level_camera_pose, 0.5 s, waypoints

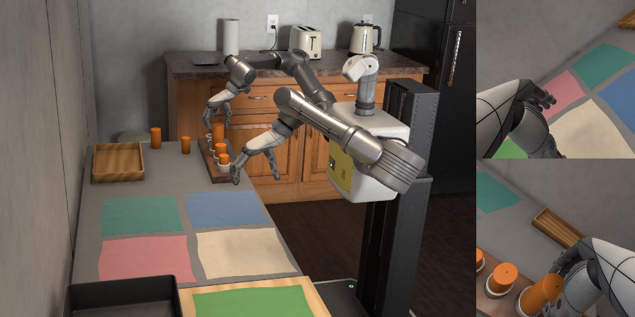R -64 696 2054, 1 100 0, -98 1 -17, 44, tips 13 18 134, 26 77 136, 7 79 135, -11 46 60. L 66 630 1415, 0 100 0, 98 0 22, 104, tips 9 10 133, 25 -112 135, 7 -113 135, -11 -113 131. Base. Camera 853, 1 38 93, 100 -3 0
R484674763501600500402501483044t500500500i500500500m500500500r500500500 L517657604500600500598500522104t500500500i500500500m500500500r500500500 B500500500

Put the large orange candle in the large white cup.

R484674763500600500402500483029t501521496i499490498m500489497r500499501
